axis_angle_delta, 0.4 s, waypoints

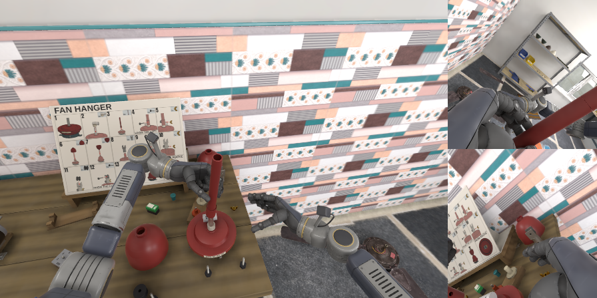R 508 -89 861, 3 98 -21, 100 -3 -1, 96, tips 15 -12 123, 21 106 124, 4 106 125, -13 107 122, -28 104 102. L 474 29 980, -81 -55 -19, -56 82 3, 16, tips 15 -28 125, 24 -59 125, 6 -60 125, -10 -43 56, -22 -42 50. Base. Head 0 36. Camera 121 0 1378, 81 0 -59, 0 -100 0

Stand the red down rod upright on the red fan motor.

right position: 0.0 0.0 0.0; thumb: 0.0 0.0 0.0
left position: -0.3 0.0 -1.0; rotation: 0.43 -0.36 -0.83 1.2; gripper: 0.1; thumb: 0.5 -2.5 -0.8; index: -0.2 1.3 -0.5; middle: 0.0 0.8 -0.3; ring: 0.0 0.0 0.0; little: 0.0 0.0 0.0
base: 0.0 0.0 0.0
head: 0.3 0.7
